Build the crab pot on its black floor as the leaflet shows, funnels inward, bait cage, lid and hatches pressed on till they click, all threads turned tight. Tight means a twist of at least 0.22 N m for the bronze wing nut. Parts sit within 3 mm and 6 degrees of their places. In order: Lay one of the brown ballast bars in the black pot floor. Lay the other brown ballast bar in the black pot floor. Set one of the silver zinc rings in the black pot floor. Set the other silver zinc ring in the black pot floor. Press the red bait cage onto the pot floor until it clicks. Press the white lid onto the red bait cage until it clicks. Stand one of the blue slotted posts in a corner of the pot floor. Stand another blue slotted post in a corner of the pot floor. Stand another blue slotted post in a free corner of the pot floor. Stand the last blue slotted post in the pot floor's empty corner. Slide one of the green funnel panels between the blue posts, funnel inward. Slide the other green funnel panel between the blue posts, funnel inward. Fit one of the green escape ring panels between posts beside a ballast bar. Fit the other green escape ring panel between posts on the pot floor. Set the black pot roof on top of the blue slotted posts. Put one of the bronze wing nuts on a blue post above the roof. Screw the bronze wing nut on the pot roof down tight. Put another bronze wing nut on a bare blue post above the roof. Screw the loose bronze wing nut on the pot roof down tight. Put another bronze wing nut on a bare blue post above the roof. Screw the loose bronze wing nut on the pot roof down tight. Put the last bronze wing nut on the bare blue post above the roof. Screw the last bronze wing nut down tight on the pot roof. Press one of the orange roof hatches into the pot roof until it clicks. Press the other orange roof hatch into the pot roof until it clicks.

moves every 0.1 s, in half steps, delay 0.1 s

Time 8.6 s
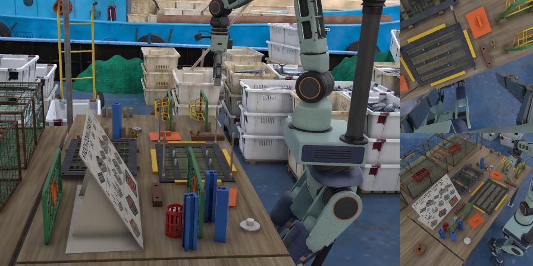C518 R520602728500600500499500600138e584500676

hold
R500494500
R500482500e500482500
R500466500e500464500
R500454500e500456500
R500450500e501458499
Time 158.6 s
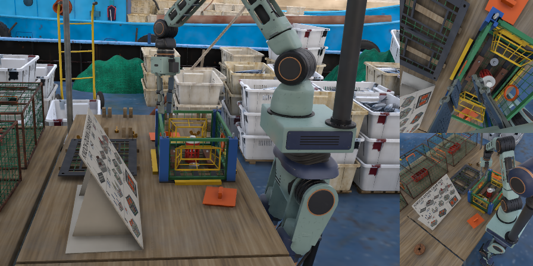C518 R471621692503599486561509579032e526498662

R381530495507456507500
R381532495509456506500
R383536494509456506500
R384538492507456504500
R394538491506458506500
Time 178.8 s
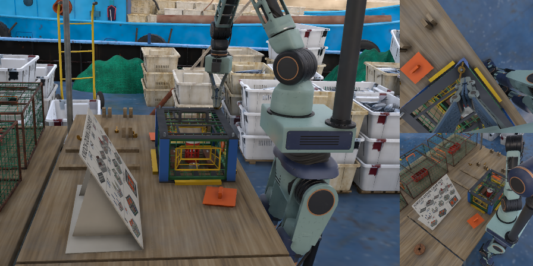C518 R522622730501600500596499473000e538492667

R506490531
R505496535
R504500527
hold
R500500503
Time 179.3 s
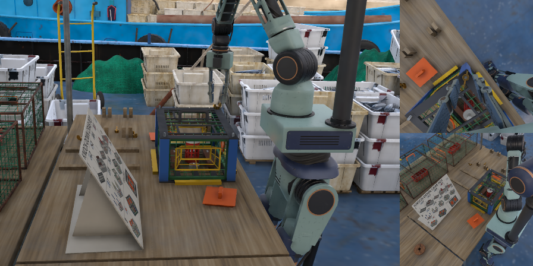C518 R523620736501600500596499474036e538494671

hold
hold
R500510500500510500500
R500520500500518500500
R500526500500514500500
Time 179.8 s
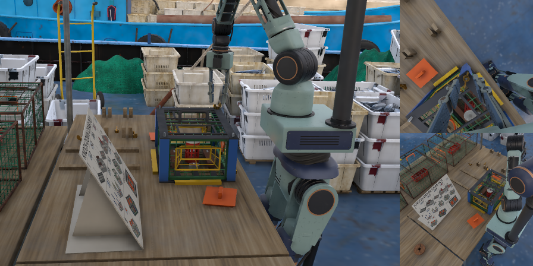C518 R523621737500600500596500471036e538494671

R500528500500506500464
R500518500500502500500
hold
R500500500
hold
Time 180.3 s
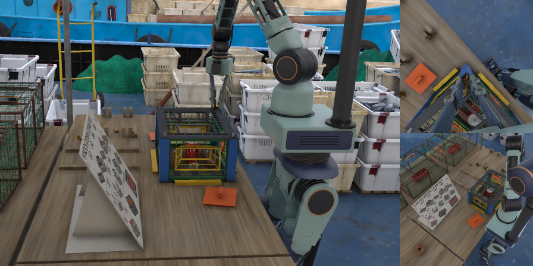C518 R523626737501600500593499464017e536496673

hold
R500500500500506500500
R500500500500538500500
R500500500500572500500
R500500500500590500500
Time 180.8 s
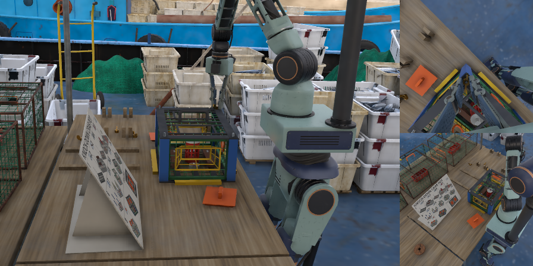C518 R523626737501600500589499454017e534497673

R500500500500590500500
R501500499500578500500
R501500499500566500500
R501500499500564500500
R501500499500564500500
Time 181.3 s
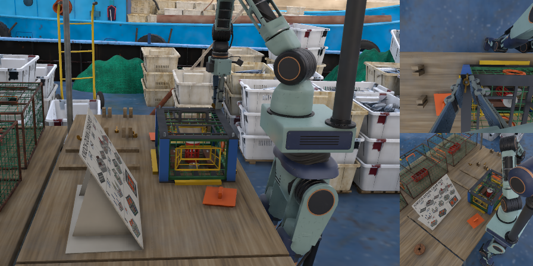C518 R523626737500600500533500406017e528499670

R501500499500564500500
R501500499499560499500
R501500499499538499500
hold
R499500499500504500500
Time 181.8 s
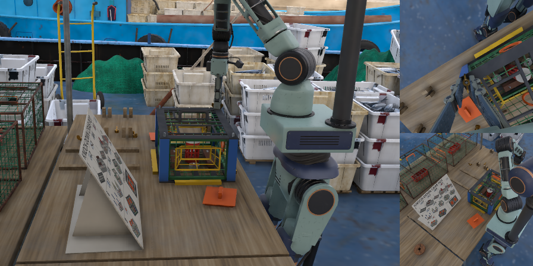C518 R523626737500600500484500401018e523502668

hold
hold
R499500499500500500514
hold
hold
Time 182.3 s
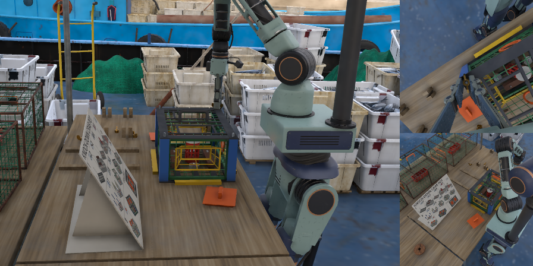C518 R523626737500600500482500402018e523502667

hold
R501496501
R501480501
R497462497500498500500
R484450479500482500500
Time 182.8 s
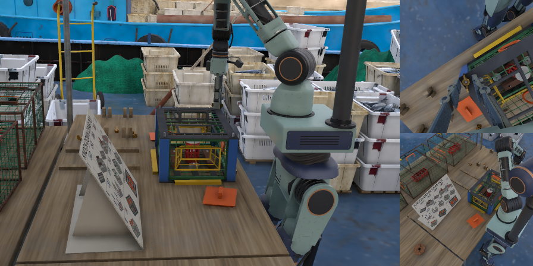C518 R523624737500600500482500402032e524501667

R469448458500460500510
R454466433500442500500
R446492413500434500500
R448512413500436500500
R457518424499442499500
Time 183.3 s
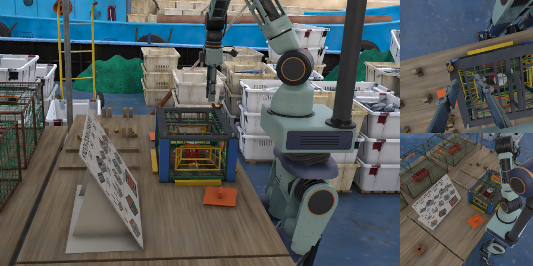C518 R512615721500600500527500404042e531491652

R468516444499458499500
R478512462499474501500
R490506482499488501500
R497502494
hold
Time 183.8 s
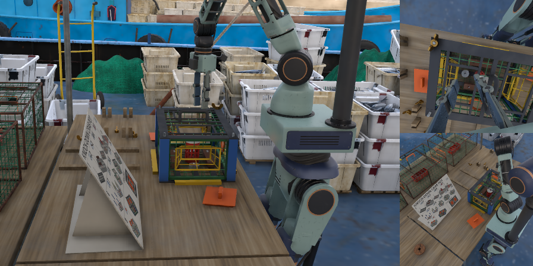C518 R506618710500600500553500415042e532490649

hold
hold
B500498500
B500496500
B500494500
B500491500
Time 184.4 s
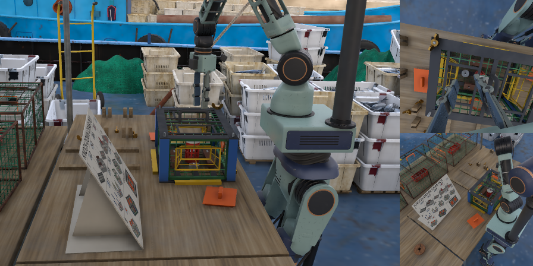C518 R506618711500600500553500415042e532490650

B500488500
B500485500
B500483500
B500481500
B500479500
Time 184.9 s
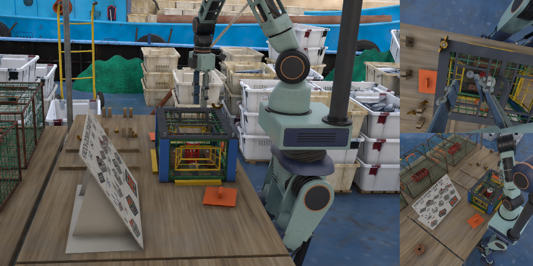C518 R505618718500600500553500415042e531490659

B500476500
B500474499
B500472499
B500470500
B500468500
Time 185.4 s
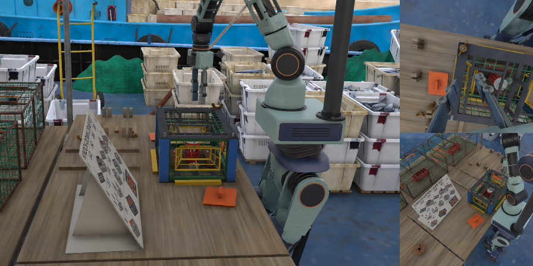C518 R503618732500600500553500415042e529490673

B500467500
B500466500
B500465500
B500463500
B500462500
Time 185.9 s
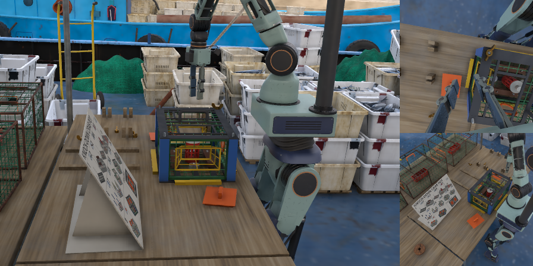C518 R501618749500600500553500415042e527490688

B500461499
B500460499
B500460500
B500460500
B500460500
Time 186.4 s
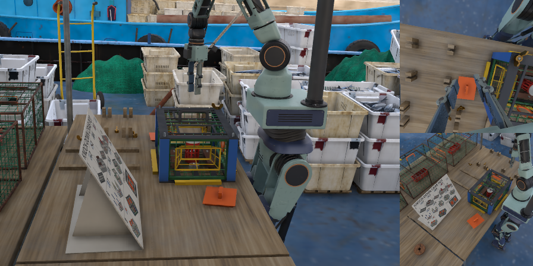C518 R499618770500600500553500415042e525490709

B500460500
B500460500
B500461499
B500461499
B500462500
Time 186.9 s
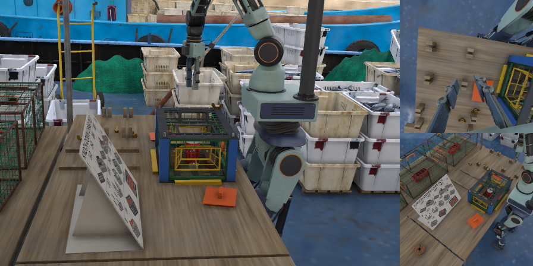C518 R496618791500600500553500415042e522490731

B500464500
B500465500
B500466500
B500467500
B500468500
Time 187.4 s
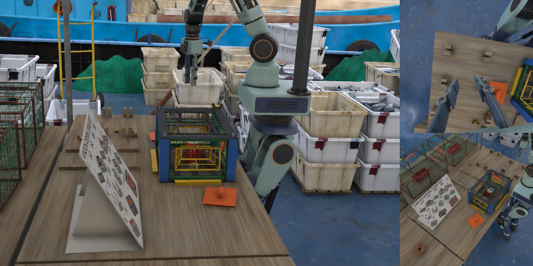C518 R494618813500600500553500415042e519490754

B500471500
B500472499
B500474499
B501477500
B501479500
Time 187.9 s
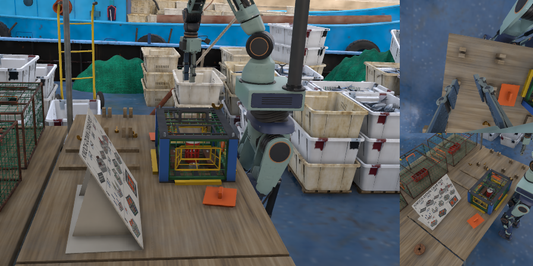C518 R492618827500600500553500415042e518490766

B500481500
B499483500
B500486500
B500489500
B500492500
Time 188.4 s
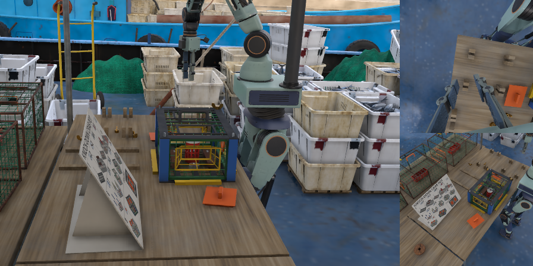C518 R491618837500600500553500415042e517490776

B500495500
B500497500
hold
hold
hold
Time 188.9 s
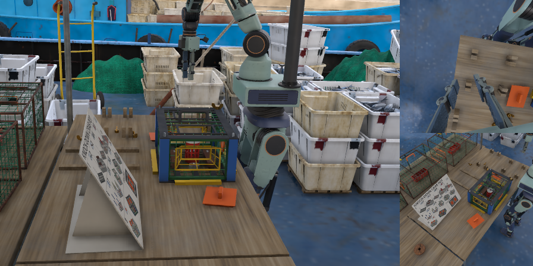C518 R491618839500600500553500415042e516490779

R490506485500488500500
R479512468500474500500
R467520445500460500500
R457528430500448500500
R448532418500438500500
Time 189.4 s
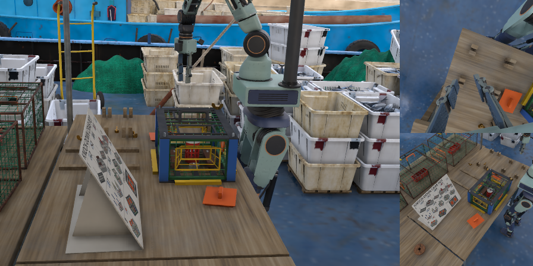C518 R485621831500600500571500429042e516490777

R444536411500430500500
R443536407500428500500
R443536407499428501500
R443534407499430501500
R441536409499430501500
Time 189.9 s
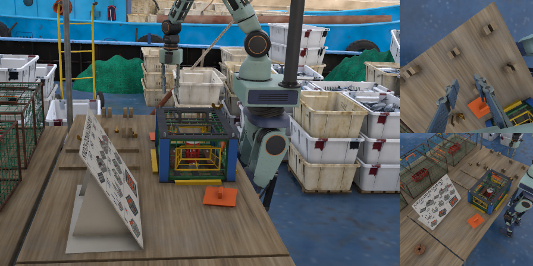C518 R468632804501600500600499493042e510493770

R441536409500428500500
R443536407500428500500
R443534410499430501500
R441536409499430501500
R443536410499430501500
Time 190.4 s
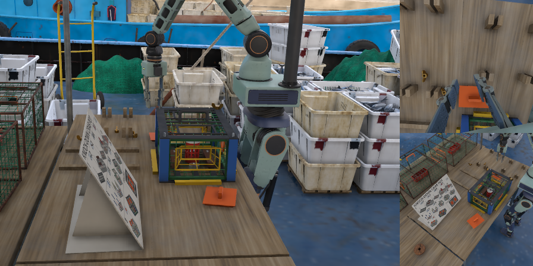C518 R454641782501600501586499552042e502498765

R444534409499432501500
R448532416499436501500
R456528428499444501500
R467520451499460501500
R479512468499474501500
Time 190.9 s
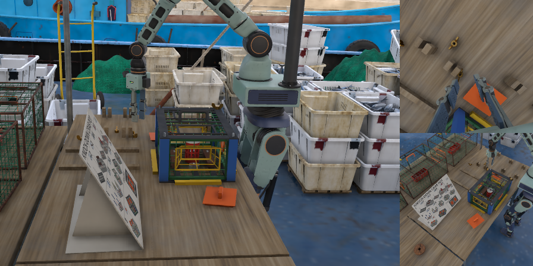C518 R439650760501600501540499591042e491509757

R491506483499488501500
hold
R500500500500500500500
hold
hold
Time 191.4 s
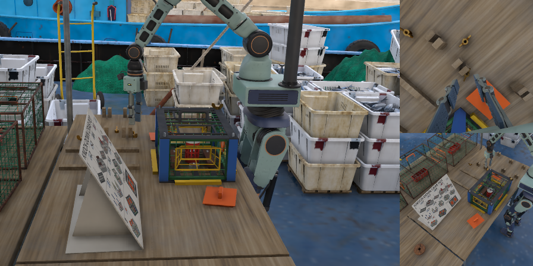C518 R438651757501600500535500594042e491510757

R500520503
R500540503
R500556500
R500558500
R500548500
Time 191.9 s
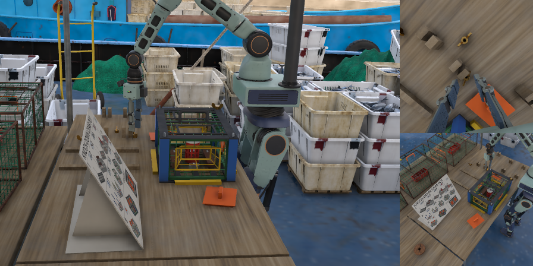C518 R438660758501600500535499594042e487515757

R500534500499500501460
R500518500499500501460
R500508500500502500460
hold
R500500503501500501500
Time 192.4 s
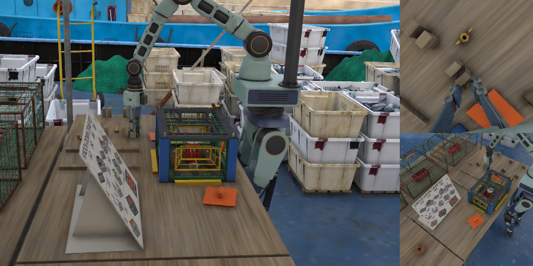C518 R438666757501600500536500593019e483521757

hold
hold
hold
hold
R496480504
R500458503
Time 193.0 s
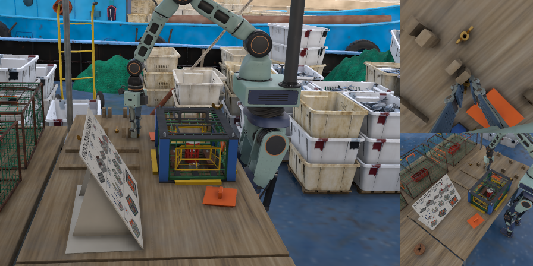C518 R439666757501600500536500593017e483521757

R511434494501498501500
R522416483501494501500
R535404470500490500500
R541402461500488497500
R545404457500486497500
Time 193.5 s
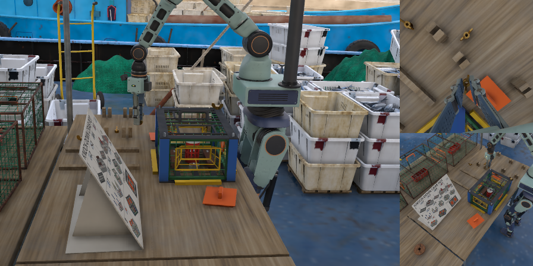C518 R443648753499600500532500595017e494506755

R546404453500482497500
R549408447501480499500
R552416444501478499500
R555438444499478499500
R555460447499478499500
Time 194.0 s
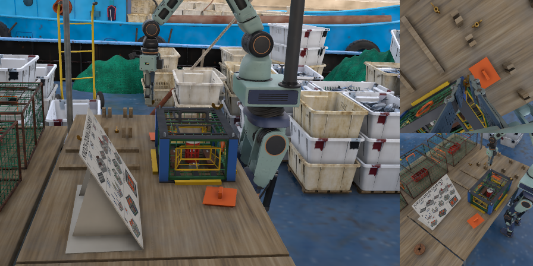C518 R456623740500600501516499599017e516490752

R543486459500482497500
R529502470500486497500
R513506484
hold
hold
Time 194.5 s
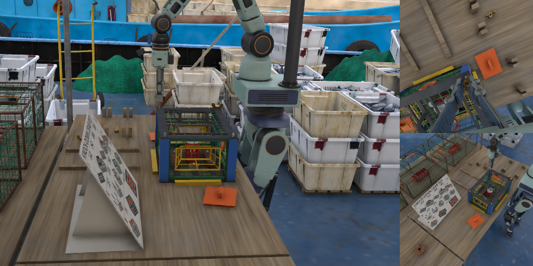C518 R465619730500600500501499600017e523486751

hold
R499508499501500499500
R497516500500500497500
R497520500500500497500
R497518500
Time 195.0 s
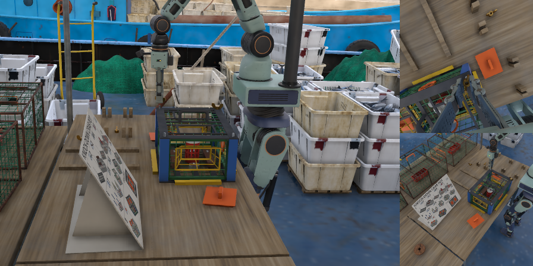C518 R465621730502600501501499600017e521487750

R500518500
R500516500
hold
R501502499
hold
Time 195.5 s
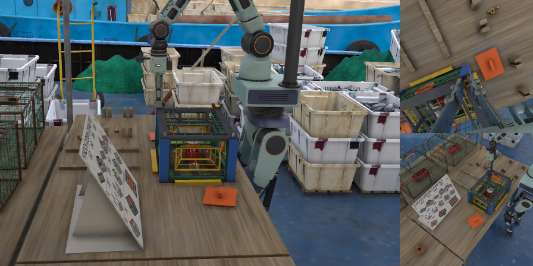C518 R465625731502600501501499600017e518489749

hold
R501500499500500500512
hold
hold
hold
hold
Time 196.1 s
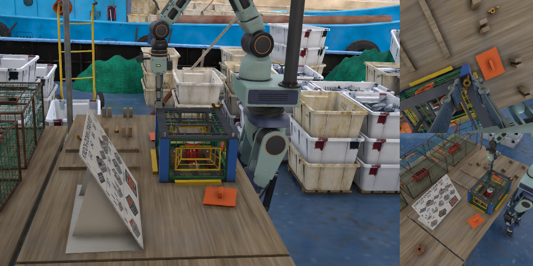C518 R465625730502600501501499600029e518489749

hold
R500494500
R500482500
R503474506
R509474514500500503500
R512482523499500504471
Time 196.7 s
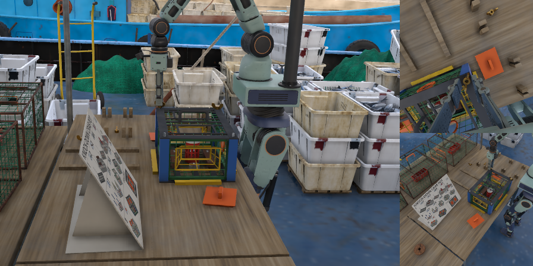C518 R465622731502600501501499600029e521487750

R514492528
R512504525
R509514517
R509516506
R516514496501498499500
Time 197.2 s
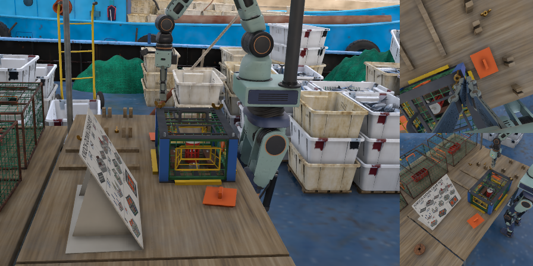C518 R468620736500600500501500600000e525485753

R518508481501496499500
R518502467500496500500
R508500455500494500500
R491500446500492500500
R467502451500492500500
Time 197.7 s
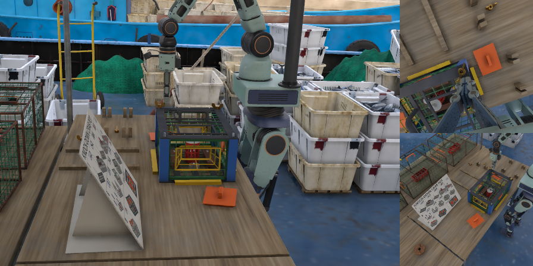C518 R472622731501600500498500600000e525485751

R447502471500492500500
R441500501499492501500
R445500530499492501500
R469500551499492501500
R496500561499492501500
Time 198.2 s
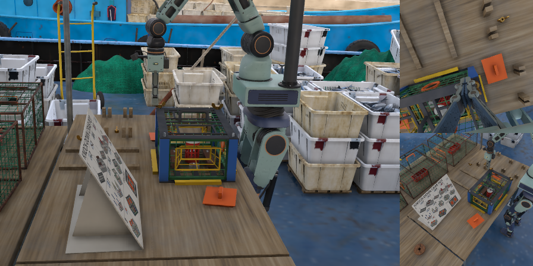C518 R460623726501600501490499600000e517490748

R527500555500492500500
R550500535501492501500
R559500505501492501500
R559500477501492499500
R538500453501492499500
